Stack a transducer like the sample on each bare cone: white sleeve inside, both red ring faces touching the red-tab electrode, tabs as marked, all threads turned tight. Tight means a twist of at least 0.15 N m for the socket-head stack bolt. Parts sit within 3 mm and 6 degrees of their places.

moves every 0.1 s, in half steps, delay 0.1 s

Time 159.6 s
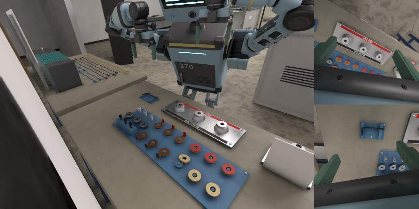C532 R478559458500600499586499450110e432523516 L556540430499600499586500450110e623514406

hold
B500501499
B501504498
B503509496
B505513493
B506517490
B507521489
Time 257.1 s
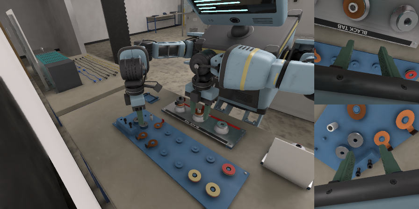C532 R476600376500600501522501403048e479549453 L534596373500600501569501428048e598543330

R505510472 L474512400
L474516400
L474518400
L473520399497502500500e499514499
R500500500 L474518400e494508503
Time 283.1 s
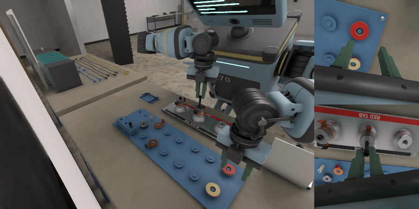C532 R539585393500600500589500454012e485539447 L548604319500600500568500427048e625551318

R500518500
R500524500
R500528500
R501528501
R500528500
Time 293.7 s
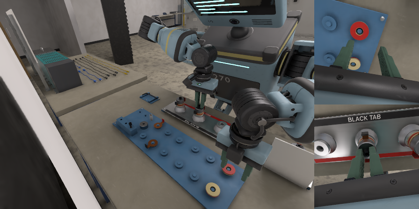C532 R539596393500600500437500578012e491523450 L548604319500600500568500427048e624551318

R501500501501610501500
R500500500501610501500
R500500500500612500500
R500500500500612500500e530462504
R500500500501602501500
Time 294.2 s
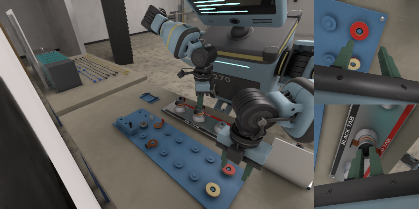C532 R539596393501600500536500593012e497513451 L548604319500600500568500427048e625551318

R500500500501564501500
hold
R500500500500504500500
hold
hold
R500500500500500500510
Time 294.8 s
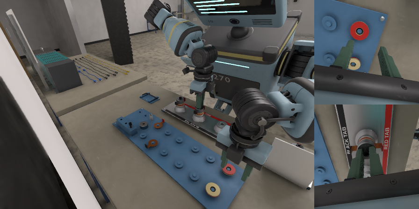C532 R539596393500600500561500579012e500510451 L548604319500600500568500427048e625551318

R500500500500500500509
hold
hold
R500500500500492500500
R500500500500454500500
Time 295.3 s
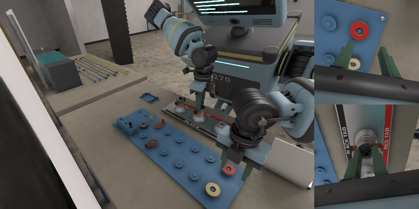C532 R539596393500600500561500579021e500510451 L548604319500600500568500427048e625551318

R500500500500412500500
R500500500499392499500
R500500500499390499500
R500502500500390500500
R500502500500390500500e483530495
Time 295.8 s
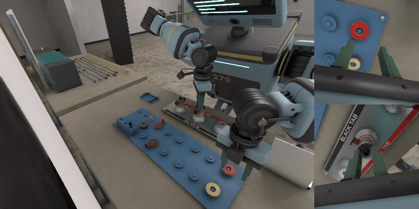C532 R539596393500600500490500600021e494518450 L548604319500600500568500427048e625551318

R499500499500390500500
R500500500500390500500
R500500500501390499500
R500500500501390499500e487528496
R500500500499388499500
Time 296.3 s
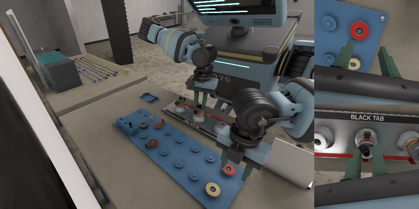C532 R539596393500600500406500533021e488528449 L548604319500600500568500427048e625551318

R500500500499388499500
R500500500500390500500e493522496
R501500499500390500500
R501500501500390500500
R500500500501390499500
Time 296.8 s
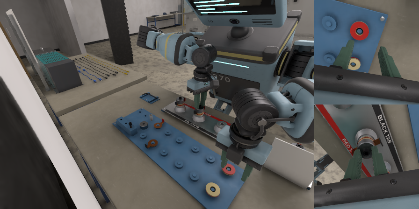C532 R539596393500600500424500435021e486535448 L548604319500600500568500427048e625551318

R500502500500390500500e496520496
R500502500500388500500
R500500500500388500500
R500500500501390499500
R500500500501390499500e496516499
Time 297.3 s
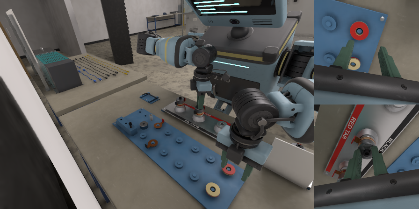C532 R539597393500600500517500402021e484542447 L548604319500600500568500427048e625551318

R500500500500390500500
R500500500500390500500
R500500500500388500500
R500500500500388500500e497518497
R500500500500390500500
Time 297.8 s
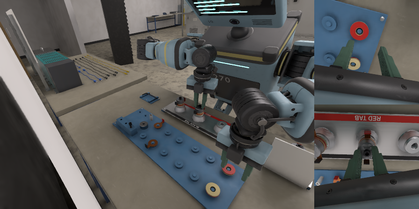C532 R539596393500600500594500465021e483547446 L548604319500600500568500427048e625551318

R500500500501392499500e501510496
R500500500501400499500
R500500500500438500500
R500502500500478500500
hold
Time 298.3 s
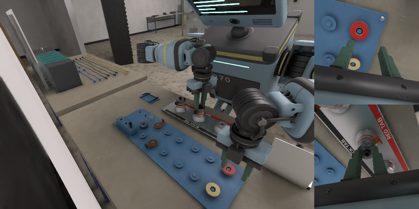C532 R539597393500600500591500542021e483549446 L548604319500600500568500427048e625551318

R500500500500500500479
hold
hold
hold
R500500500500508500500
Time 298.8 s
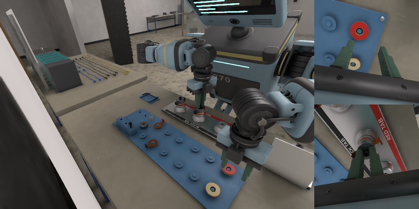C532 R539597393500600500591500542012e483549446 L548604319500600500568500427048e625551318

R500500500499546501500
R500500500499588501500
R500500500500606500500e500482503
R500500500500610500500
R500500500500612500500
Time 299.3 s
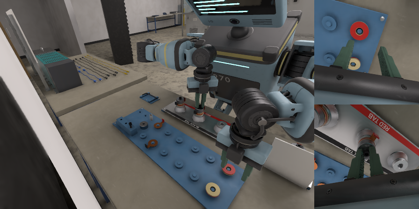C532 R539597393500600500598500479012e483546446 L548604319500600500568500427048e625551318

R500500500500610500500e501482504
R500500500500610500500
R500500500500612500500
R500500500501610501500e504474504
R500500500501610501500
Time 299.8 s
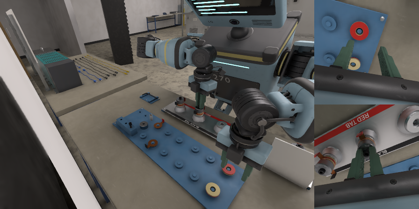C532 R539597393500600500532500405012e484541447 L548604319500600500568500427048e625552318

R500500500500612500500
R499500501499610501500
R499500501500610503500e506476503
R499500501501610501500
R499500501500610500500e509468506
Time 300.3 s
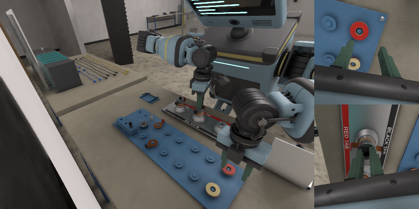C532 R539597393500600500434500425012e486535448 L548604319500600500568500427048e625551318

R499500501500610500500
R499500501501610501500
R499500501501612501500
R499500501501612501500e513470504
R500500500501610501500
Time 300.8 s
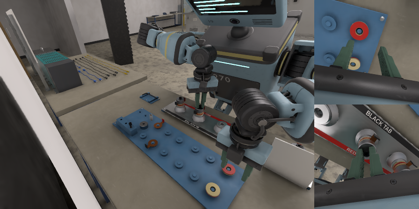C532 R539597393501600500402501519012e488528449 L548604319500600500568500427048e624551318

R501500501500610503500
R501500501500610503500
R501500501500610500500e518466504
R501500501500610500500
R501500501500610500500
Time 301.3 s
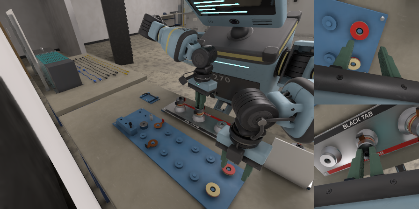C532 R539597393500600500466500594012e493519450 L548604319500600500568500427048e624551318

R500500500500610500500
R500500500501610501500e528462502
R500500500501604501500
R500500500500566500500
hold
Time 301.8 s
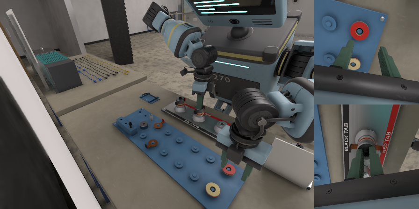C532 R539597393500600500559500581012e499511451 L548604319500600500568500427048e625551318

hold
hold
R500500500500500500510
R500500500500500500509
hold
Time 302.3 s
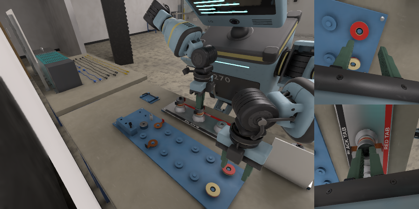C532 R539597393500600500562500579022e499511451 L548604319500600500568500427048e625551318

hold
R500500500500476500500
R500500500500432500500
R500500500500400500500
R500500500500390500500
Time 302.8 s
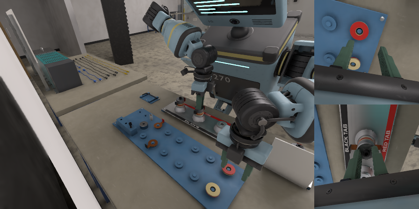C532 R539597393500600500532500595021e495515450 L548604319500600500568500427048e625551318

R500500500500390500500
R500500500500388500500e482530496
R500500500500390500500
R500500500501390499500
R500502500501390499500
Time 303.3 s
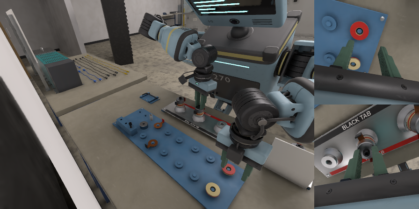C532 R539597393500600500443500582021e491523450 L548604319500600500568500427048e625551318

R500500500499388499500e489526497
R500500500499388499500
R500500500500390500500
R500500500500390500500
R500500500500390500500e493522496
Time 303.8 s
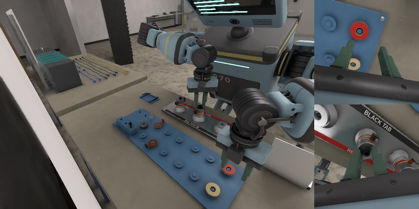C532 R539597393500600500402500483021e486533448 L548604319500600500568500427048e625551318

R500500500501390499500
R501500499501390499500
R500502500500390500500e494520497
R500500500499390499500
R500500500500388500500
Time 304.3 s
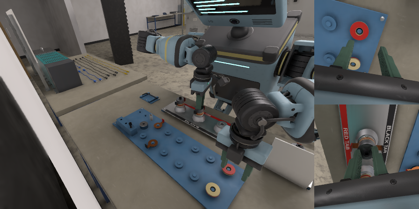C532 R539597393500600500455500411021e485537447 L548604319500600500568500427048e625551318

R500500500500388500500
R500500500501390499500e497516497
R500500500500390500500
R500500500500390500500
R500502500500390500500
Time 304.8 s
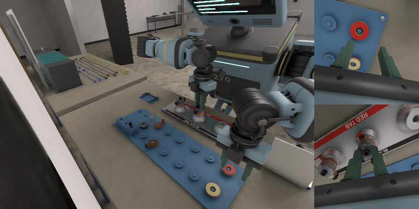C532 R539597393500600500563500422021e484544446 L548604319500600500568500427048e625551318

R500500500500390500500e497518497
R500500500500390500500
R500500500501390499500e499510499
R500500500501390499500
R500500500500414500500
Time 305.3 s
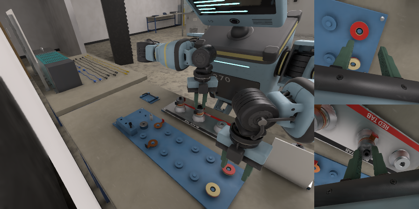C532 R539597393500600500599500514021e483549446 L548604319500600500568500427048e625551318

R500500500500458500500
R500500500500488500500
hold
hold
R500500500500500500479
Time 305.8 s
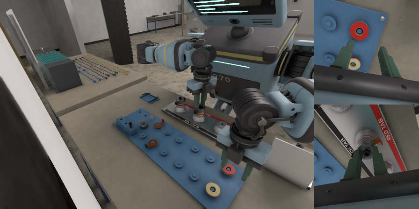C532 R539597393500600500591500542021e483550446 L548604319500600500568500427048e625551318

hold
hold
hold
R500500500499508501500
R500500500499546501500
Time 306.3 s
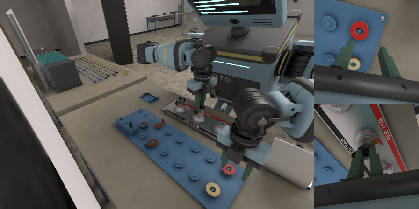C532 R539597393500600500591500542012e483550446 L548604319500600500568500427048e625551318

R500500500500588500500
R500500500500608500500e501482501
R500500500500610500500
R500500500500610500500
R500500500500610500500e504480501
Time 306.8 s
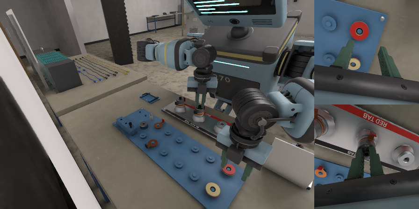C532 R539597393500600500591500460012e483546446 L548604319500600500568500427048e625551318

R500500500500610500500
R500500500500612500500
R500500500500612500500e504476504
R500500500501610501500
R500500500501610501500
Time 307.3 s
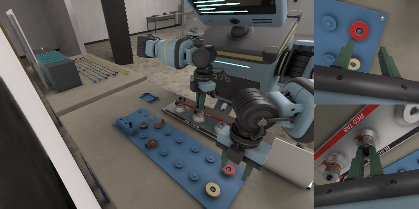C532 R539597393500600500512500401012e484540447 L548604319500600500568500427048e624551318

R499500501500610500500
R499500501499610501500e506472506
R499500501500610503500
R500500500501606501500
R500500500500594500500
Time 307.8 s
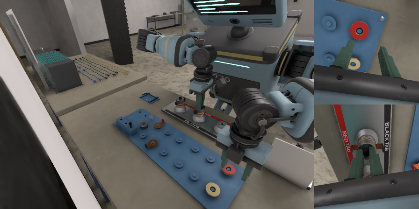C532 R539597393500600500421500439012e486534448 L548604319500600500568500427048e625551318

R500500500500558500500
hold
hold
hold
R500500500500500500514
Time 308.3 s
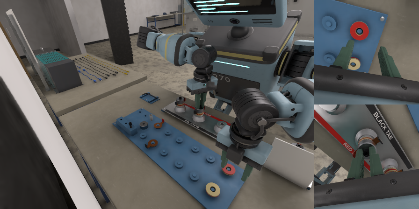C532 R539597393500600500405500470012e486533448 L548604319500600500568500427048e625551318

hold
hold
hold
R500490500500496500500
R497470500500490500500
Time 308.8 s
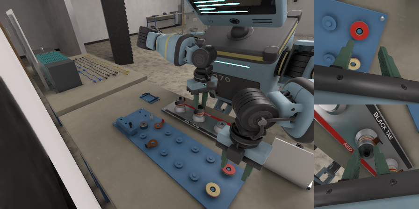C532 R539597393500600500405500469026e486533448 L548604319500600500568500427048e625551318

R477462500500468500500
R446470504500438500500e478504534
R422488506500418500500e467520546
R411506506500410500500e465534544
R411518506500410500500e465542544
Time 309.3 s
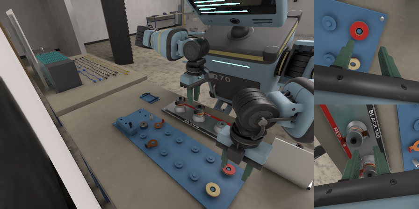C532 R527590394500600500431500427026e480536457 L548604319500600500568500427048e625551318

R414520506500412500500e468550542
R415524507500412500500e474546539
R415526507500412500500
R417524506500412500500
R417526506500412500500
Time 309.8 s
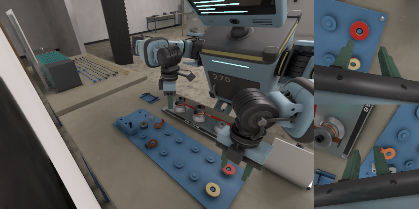C532 R503596396500600500507500400026e473548468 L548604319500600500568500427048e625551318

R418524504500412500500
R429518504501426501500
R445512505501444501500
R470504502500466500500
hold
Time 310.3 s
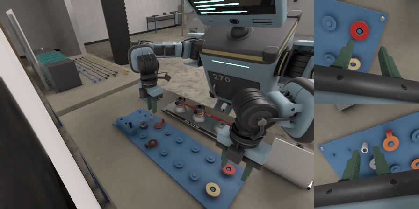C532 R485601397500600500564500423026e472552472 L548604319500600500568500427048e625551318

R499500499
hold
R500502500
R501514501e500498500
R501528501
R500536500
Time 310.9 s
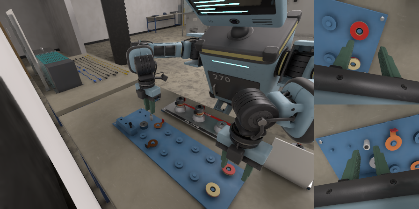C532 R484603397500600500568500427026e471553473 L548604319500600500568500427048e625551318

R500536500
R500526500
R500512500
hold
hold
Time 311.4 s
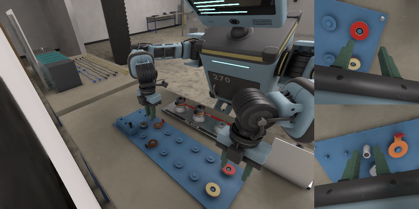C532 R484610397500600500568500427026e471556473 L548604319500600500568500427048e625551318

R500500500500500500483
hold
hold
hold
hold
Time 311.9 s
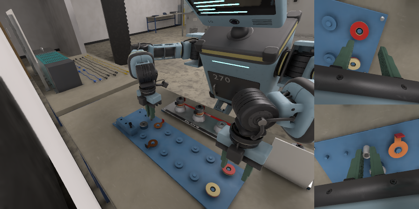C532 R484610397500600500568500427013e471556473 L548604319500600500568500427048e625551318

R500500500500500500496
R500500500500500500504
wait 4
R500478500
R504458499
R525452488
R553458476
R580468466
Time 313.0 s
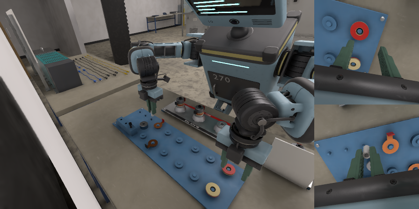C532 R490601395500600500568500427013e472552469 L548604319500600500568500427048e625551318

R595480462e522480440
R604488459e528480430
R604494459
R604498459
R604496456
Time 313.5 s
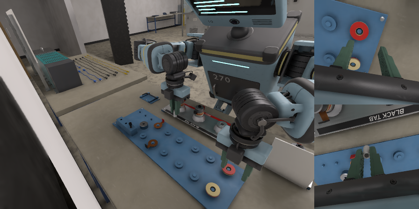C532 R517598384500600501568500427013e480548451 L548604319500600500568500427048e624551318

R604498456
R604500459
R603502460
R597502460e562492435
R580500466e557488449
